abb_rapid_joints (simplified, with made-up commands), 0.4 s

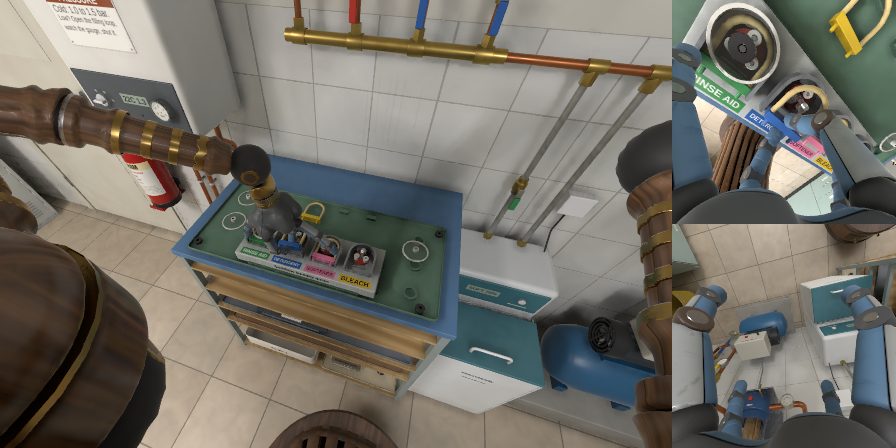R joints 1 96 83 95 -96 -96 -130, 515 -704 261, 0 0 -100, 84 54 0, 195, tips 0 -110 179, 109 0 179, 0 109 179, -109 0 179. L joints 69 106 -111 132 -95 55 61, 522 301 86, 11 -12 -99, 99 0 11, 8, tips 0 14 178, 133 0 166, 0 -14 178, -136 0 164. Torso joints 346. Base. Camera 110 27 709, 63 21 -75, 32 -95 0
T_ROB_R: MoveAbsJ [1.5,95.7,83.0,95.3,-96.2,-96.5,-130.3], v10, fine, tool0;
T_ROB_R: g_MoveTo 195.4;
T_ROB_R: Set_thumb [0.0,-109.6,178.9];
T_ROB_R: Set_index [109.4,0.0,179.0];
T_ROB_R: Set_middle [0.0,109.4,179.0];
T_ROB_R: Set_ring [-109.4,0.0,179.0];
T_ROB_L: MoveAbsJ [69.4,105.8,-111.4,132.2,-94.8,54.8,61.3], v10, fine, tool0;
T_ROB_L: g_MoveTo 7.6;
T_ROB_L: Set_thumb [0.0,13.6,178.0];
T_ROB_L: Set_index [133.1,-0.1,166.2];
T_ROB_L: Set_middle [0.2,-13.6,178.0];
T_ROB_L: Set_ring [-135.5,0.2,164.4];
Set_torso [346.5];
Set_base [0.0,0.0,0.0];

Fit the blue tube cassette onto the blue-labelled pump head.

T_ROB_R: MoveAbsJ [1.5,95.7,83.0,95.3,-96.2,-96.4,-130.2], v10, fine, tool0;
T_ROB_L: MoveAbsJ [65.2,107.3,-113.2,133.5,-100.3,58.1,68.6], v50, fine, tool0;
T_ROB_L: g_MoveTo 0.0;
T_ROB_L: Set_thumb [0.0,-5.2,166.0];
T_ROB_L: Set_index [133.4,-0.1,166.0];
T_ROB_L: Set_middle [0.2,13.6,159.3];
T_ROB_L: Set_ring [-135.8,0.2,164.1];
